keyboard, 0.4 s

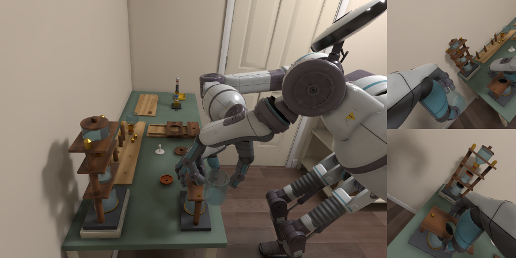R 56 536 608, 0 100 0, -100 0 -6, 67, tips 22 14 153, 34 102 155, 9 102 154. L 75 323 381, -1 100 -1, 98 0 -19, 47, tips 21 -23 153, 34 -90 155, 10 -91 155. Base. Camera 679, 4 49 87, 100 -8 0

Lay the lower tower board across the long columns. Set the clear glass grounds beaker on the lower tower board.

R> f7 x15 L> x15 middle -1 1 0
